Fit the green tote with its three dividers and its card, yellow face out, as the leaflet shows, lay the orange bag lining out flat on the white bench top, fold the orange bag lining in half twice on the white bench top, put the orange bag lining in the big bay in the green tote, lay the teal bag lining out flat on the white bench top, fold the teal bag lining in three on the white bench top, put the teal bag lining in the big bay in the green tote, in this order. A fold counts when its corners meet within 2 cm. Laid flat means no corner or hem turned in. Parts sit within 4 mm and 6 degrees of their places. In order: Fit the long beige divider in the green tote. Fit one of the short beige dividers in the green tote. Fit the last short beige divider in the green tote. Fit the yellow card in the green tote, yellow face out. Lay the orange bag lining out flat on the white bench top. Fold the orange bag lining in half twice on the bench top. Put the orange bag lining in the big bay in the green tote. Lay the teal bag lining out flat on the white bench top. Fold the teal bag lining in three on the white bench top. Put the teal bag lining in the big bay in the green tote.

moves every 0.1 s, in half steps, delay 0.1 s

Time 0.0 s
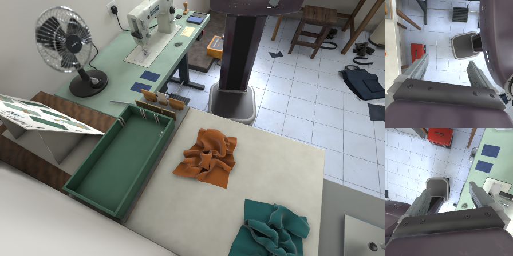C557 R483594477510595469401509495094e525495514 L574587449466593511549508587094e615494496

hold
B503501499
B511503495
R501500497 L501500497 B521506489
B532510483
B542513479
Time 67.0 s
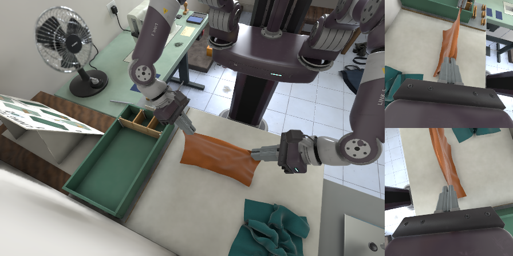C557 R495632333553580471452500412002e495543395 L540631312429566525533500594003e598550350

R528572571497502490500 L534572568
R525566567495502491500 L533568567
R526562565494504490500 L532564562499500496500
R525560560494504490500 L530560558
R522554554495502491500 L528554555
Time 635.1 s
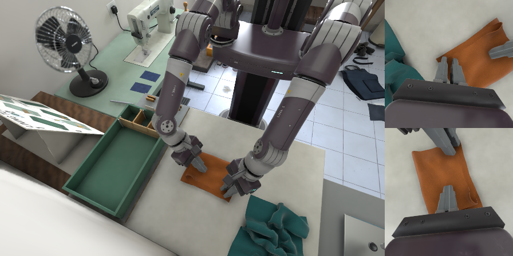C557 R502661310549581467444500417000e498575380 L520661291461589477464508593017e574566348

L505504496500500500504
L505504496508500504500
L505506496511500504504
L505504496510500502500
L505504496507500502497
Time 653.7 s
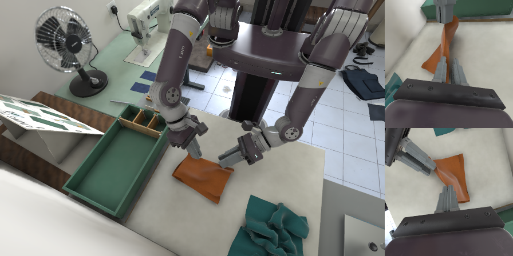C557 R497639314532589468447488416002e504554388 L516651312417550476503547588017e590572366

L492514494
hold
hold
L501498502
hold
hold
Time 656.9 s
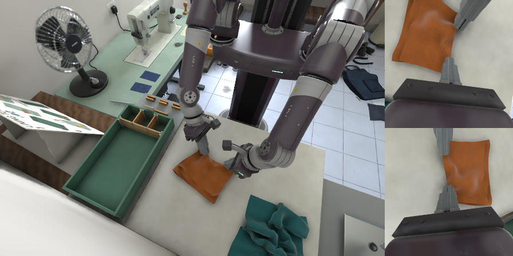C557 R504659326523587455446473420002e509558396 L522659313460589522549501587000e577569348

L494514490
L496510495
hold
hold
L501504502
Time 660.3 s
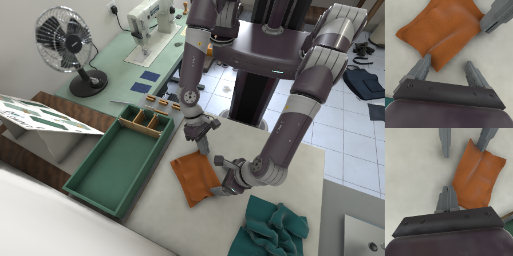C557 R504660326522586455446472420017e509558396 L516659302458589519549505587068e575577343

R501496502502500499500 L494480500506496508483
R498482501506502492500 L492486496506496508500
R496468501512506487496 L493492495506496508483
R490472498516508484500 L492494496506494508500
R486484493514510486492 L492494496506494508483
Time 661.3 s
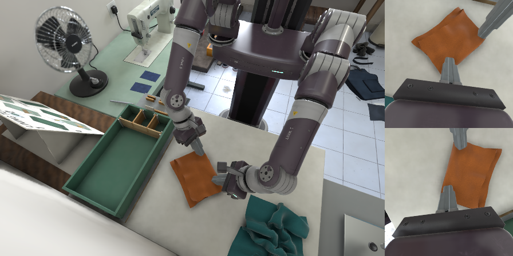C557 R499655322534587465433497425000e501559389 L511655299445580524541500591000e576584340

R488522489500506494500 L485518492
R493526495 L491520495
R498522501 L497518500
R501518502 L501516502500498503500
R501518502 L503514503
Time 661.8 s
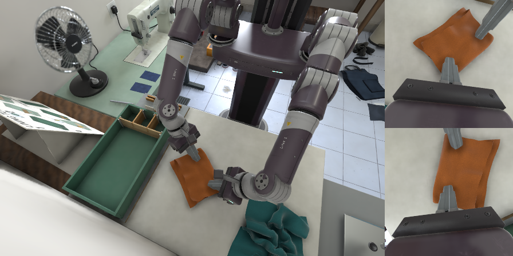C557 R496660320536586465431500428000e499565386 L509660297444579525541500591000e575592339

L501508502
R501504502
hold
hold
R504504507502494499500 L518506519500496500500
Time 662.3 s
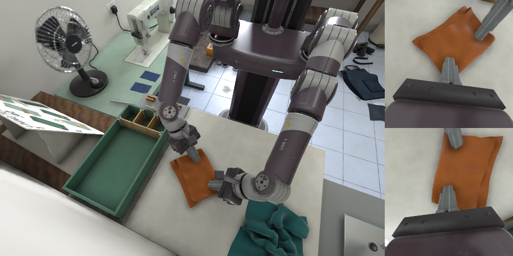C557 R496662320536586465431500428000e499566386 L509661297443578525540500592000e575593339

R509504514502486499500 L535504536501490502500
R513504518500482500500 L546504548501488502500
R514504520499482498500 L547504549501488502500
R514506517499482498500 L545506551503488500500
R516506516500482497500 L543506550504488502500
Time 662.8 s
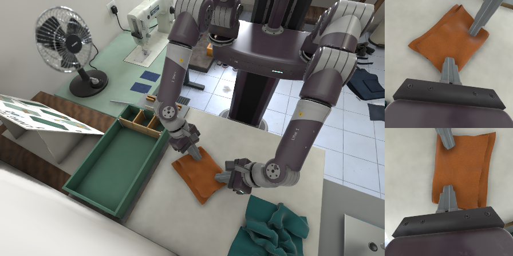C557 R498662323541586469440499420000e498566386 L517661305439577518531502595000e581575345

R517506514502482499500 L540504550504488502500
R520506514502482499500 L540504550504488502500
R522504513500482497500 L539506553504488502500
R522502513500484497500 L535502551501488502500
R515490508502490499500 L521488534
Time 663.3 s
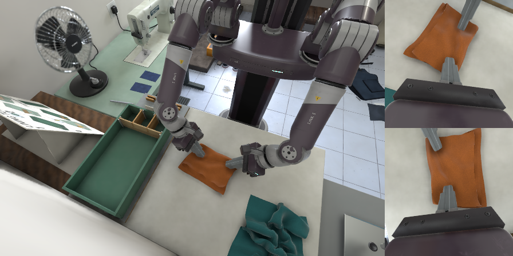C557 R502662326547585475453500412000e499567386 L527660317434574512519501598000e587566352

R507474502500494500514 L509474514502500496514
R496462493501496502500 L500466497499512490500
R491462489503496503527 L498466488495524481530
R488464486501496504500 L496470483494532474500
R489468483501496504500 L496474480492534472500
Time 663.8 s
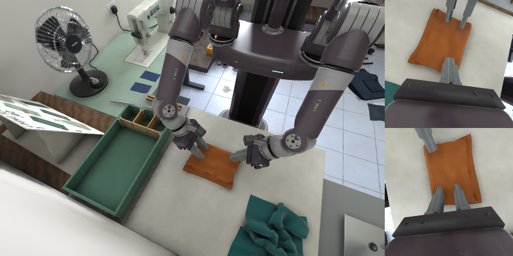C557 R502655324547586478458500409030e499563386 L528654318442580516528501596000e585560352

R493480488 L498484486495522481500
hold
hold
hold
hold
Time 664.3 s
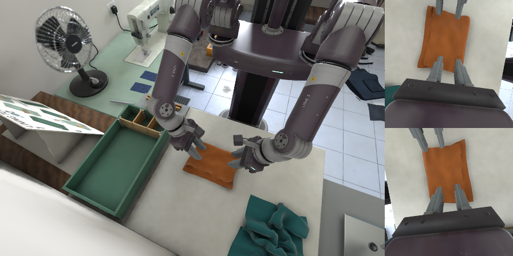C557 R500652322546587479459500409030e499562385 L527651315454587520540500592030e582559351

hold
hold
hold
R509500524494498505494 L506500516491500502494
R519502544489500509488 L510502531484500503488
R524502556485500510500 L515500540481500503500
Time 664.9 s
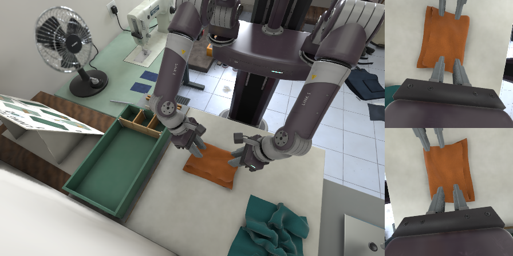C557 R502652326543587476460495409018e501558389 L528652318453587515540506592018e583557355

R522504554485500510497 L514500538483500504497
R518510543488500510500 L512508529485500504500
R513516528491500508500 L508514519488500502500
R506520510 L502520506493500501500
R499522496 L498522494
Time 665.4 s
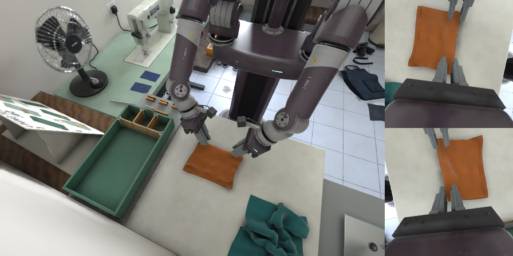C557 R506656336537587467460483410015e505554396 L530655324451587504539518590015e585554361

R494520487 L494522487
R493516485 L494518484
R493516485 L494514484
R494514487 L496512485
R497512490 L497512490
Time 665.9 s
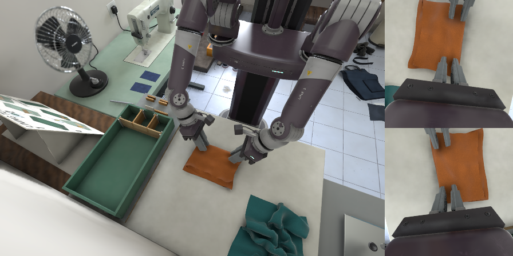C557 R504661331537587468460483410015e503559392 L529660320451587504539518590015e583559357

R499510496 L499512496
R500508500
hold
hold
hold
R500506497503500500500 L499506498503500497503
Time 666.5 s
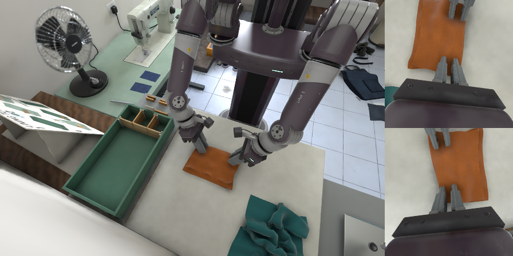C557 R503661331537587467460483410015e503561392 L528661319450587504539518590015e583560356

R499506496506500498507 L496506495507500496507
R498506494507500496500 L498506494509500495500
R496506493507500496513 L498506494507500496508
R496506493506500498500 L496506493505500496500
R498506494506500498509 L496506493503500497509
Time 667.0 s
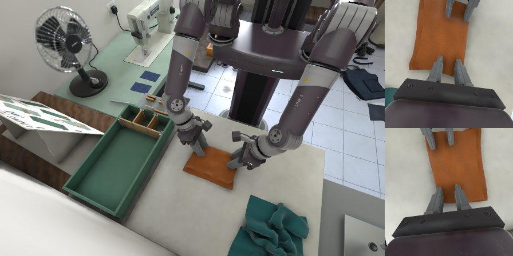C557 R503661329539588472460489409031e501562389 L528661318453588510540511591030e581562353

R498506491504500499500 L495504491503500497500
R498506491503500500509 L496504493502500499509
R497506490503500500500 L495504491502500499500
R498506491502500499509 L495504491502500499509
R497506490500500500500 L495506488
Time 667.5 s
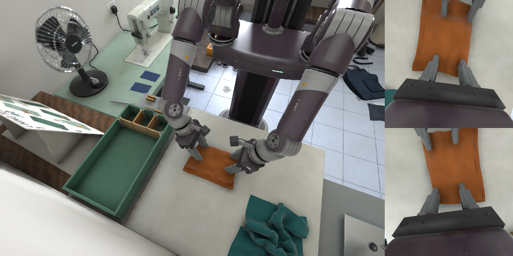C557 R502661327541588476460493409057e500564386 L526661315455588513540507591057e580564351

R498504491500500500508 L497504490500500500508
R497506490 L496504493
R498506491498500501504 L498504494500500500504
R499504493498500501500 L498504494
hold
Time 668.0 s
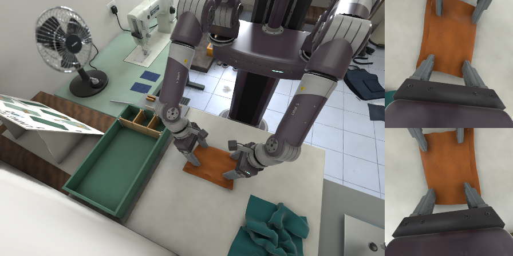C557 R501661324541588477460495409070e500566384 L526661313455588515540505592070e580566349

L499504498
R500506500
hold
hold
R500488500 L500488500
R499474496498500501490 L497472497498500501490
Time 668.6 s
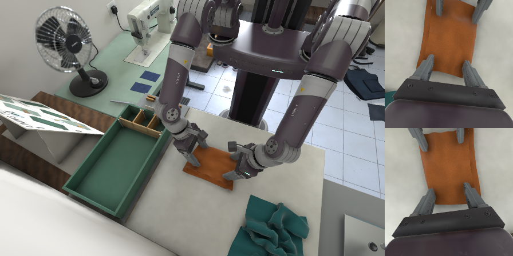C557 R500661324542588477460495409070e500565385 L525660313455588515540505592070e580565350

R494470484503500500500 L490470485502500499500
R488476471507500499489 L484476472506500495481
R481486459510500499500 L479486460509500492500
R477492451512500498488 L474492451509500492488
R477492451512500498500 L473492449509500492500
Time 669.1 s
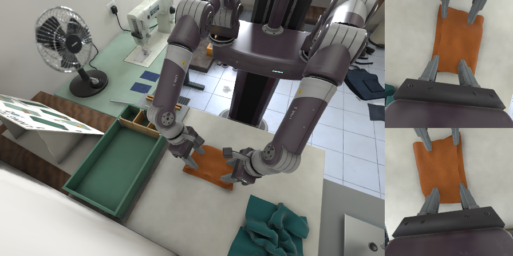C557 R496656315542589484460502408037e498570379 L521655304459589520540498592037e577571345

R481492456510500499500 L475492455508500494500
R488494473506500500500 L487494475
hold
hold
L501498504
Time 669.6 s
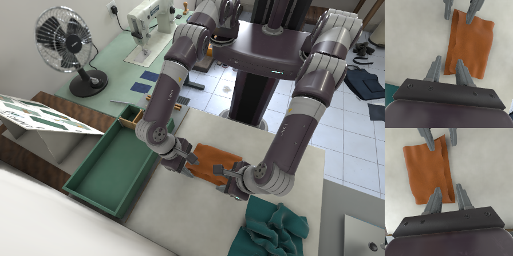C557 R493655309543590488460507409037e496579374 L517654298462590523540493591037e574581341

hold
hold
hold
R503514503507500496500 L504514507507500496500
R502530506512500495500 L506530510513498494500
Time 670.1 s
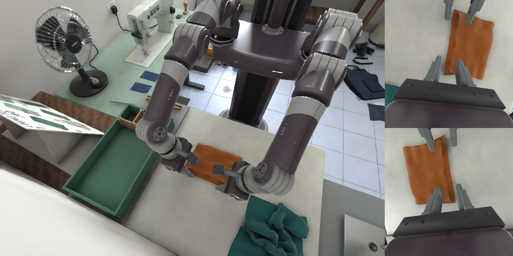C557 R493656309543590490460509409037e496581374 L517655298463590525540492591037e574584340

R501534504510500497500 L504534507512498495500
R503524503 L504526505504500499500
R504518505 L504518505
R504516505 L502516506
L502510506
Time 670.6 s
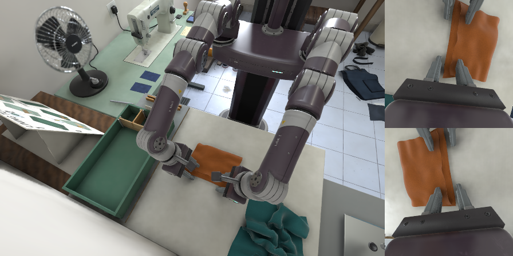C557 R493662309545589494460513409036e496589372 L518662299465589529540486591036e573593339

hold
R503508503
hold
R503508503502500499497 L501506504502500499496
R504506505 L502506506
R504506507504500499497 L504504507500500500497
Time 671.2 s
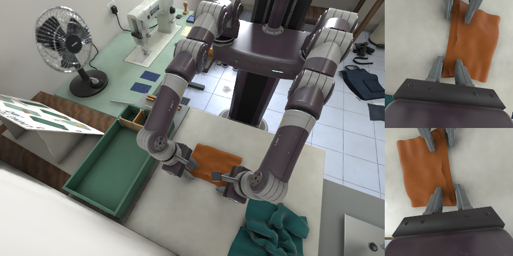C557 R493662309545589493460513409033e495589372 L518662299464589528540487591033e573593339

R505506509506500498500 L505504509
R505504509506500498496 L503504510502500499497
R506506510506500498500 L505504512505500496500
R505506509506500498497 L503502510503500497497
R506504510502500499500 L505502509500500500500
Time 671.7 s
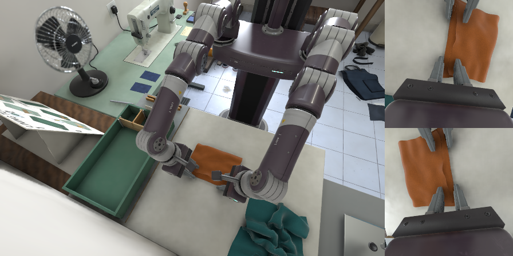C557 R494662310546589496460516410024e495591372 L518662300465589529539486591024e573591339

R505504509496500501497 L502502506495500504497
R505502509487500506500 L504500507485502507500
R505498509476500509500 L503498510475502511500
R505496509471500512500 L503496510471500512500e513436534
R504496507469500513497 L502496509468500514497
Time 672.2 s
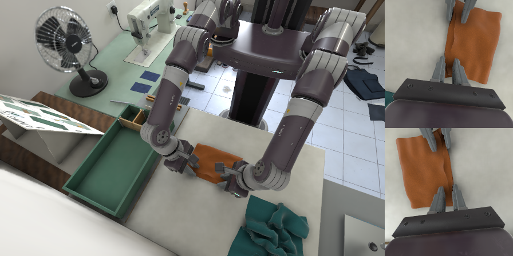C557 R494662311541590482460500408021e497578376 L518661301459590515540503592021e575578344

R504494507466500516500 L504496507463500515500
R504494507464500517500 L504496507463500515500
R502496506476500512500 L505498506476500509500
hold
hold
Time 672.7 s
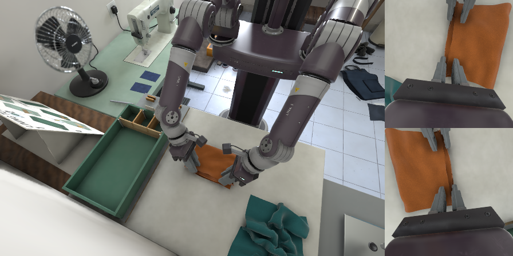C557 R495661312531587461461474411018e500569384 L519660302450586494538529588018e579569352

L500502500500500500500
hold
hold
hold
R501504502512500495495 L500504503512500495495
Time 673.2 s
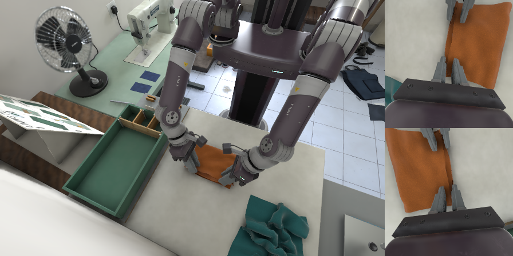C557 R495661312531587462461475411018e500569384 L519660302450586494538529588018e579569352

R503508503525500489491 L501506504524500491491
R503508503536500483500 L501508502534500484500
R504510507540500482495 L503506503540500482495
R503508510529500488495 L504504505530500486500
R503508510516500494500 L507506505516500491500
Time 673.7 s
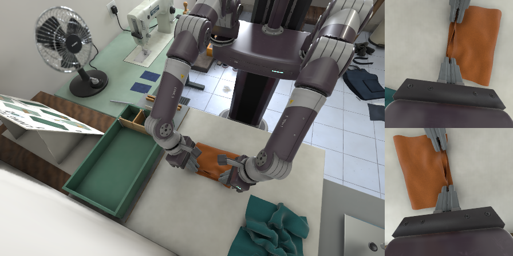C557 R495661312542590485460503408004e497577376 L519661302459590517540501592004e575577344

R505506509 L506504508
R502504506504500499500 L505502506
R501504504
hold
hold
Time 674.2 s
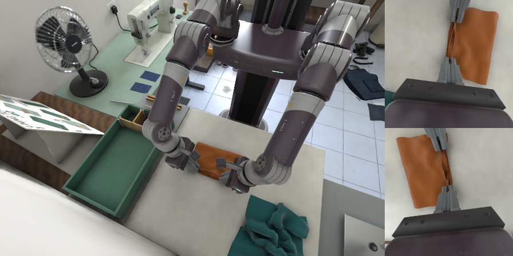C557 R495661313543589487460506409004e497579376 L519661303460590519540498592004e575578344

R502496509500500503500 L505496506
R503486510497500503500 L508488509499500498500
R505480512495500504500 L507482512497500500500
R505476512495500504500 L506478510
R505474512495500504500 L506478510
R503476510494500502500e506482516 L506480508497500500500
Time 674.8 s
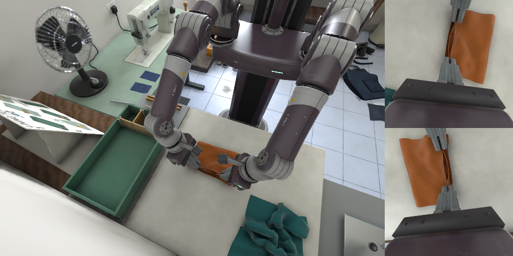C557 R496658315541590484460502408004e498571379 L520657305460590518540500592003e576572346

R501484507 L504486505
L503494503500500500500
hold
hold
hold
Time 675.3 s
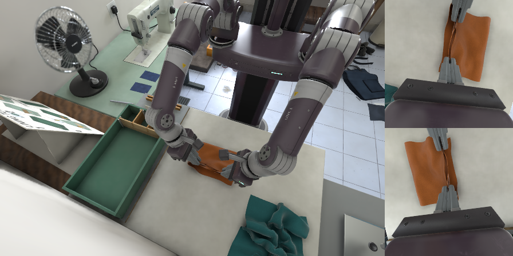C557 R497656316541590482460500408004e499570380 L520655305459590517540500592003e577571347

R499506498 L502508499
R497518497 L500516497
R496524493 L499522493
R496522493501500502510 L498520491500500500511
R496512493 L498514491
